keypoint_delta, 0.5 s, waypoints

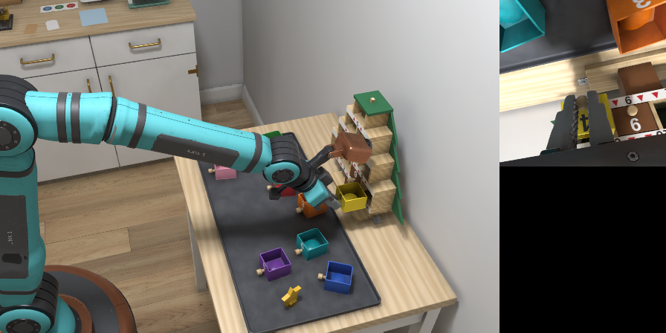R 198 947 894, 61 77 17, -27 0 96, 12. Camera 1050, -1 68 73, 100 1 0

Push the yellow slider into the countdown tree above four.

R509499502499499504502499495
